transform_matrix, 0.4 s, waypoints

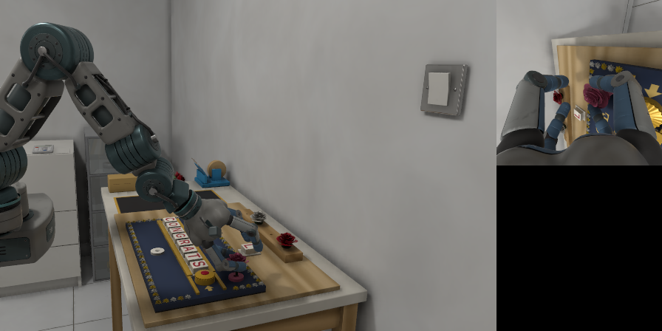R 580 -266 93, 73 2 -68, -50 69 -52, 57, tips 0 -39 158, 38 0 157, 0 37 157, -38 0 158. Camera 271 -1071 484, 36 91 -22, 93 -36 3
matrix: -0.460 -0.502 0.733 0.580 -0.721 0.692 0.022 -0.266 -0.518 -0.518 -0.680 0.093; gripper: 0.057; thumb: 0.000 -0.039 0.158; index: 0.038 0.000 0.157; middle: 0.000 0.037 0.157; ring: -0.038 0.000 0.158

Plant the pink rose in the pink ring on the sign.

matrix: -0.459 -0.502 0.733 0.580 -0.721 0.692 0.022 -0.266 -0.518 -0.519 -0.680 0.082; gripper: 0.054; thumb: 0.000 -0.039 0.157; index: 0.034 0.000 0.156; middle: 0.000 0.034 0.156
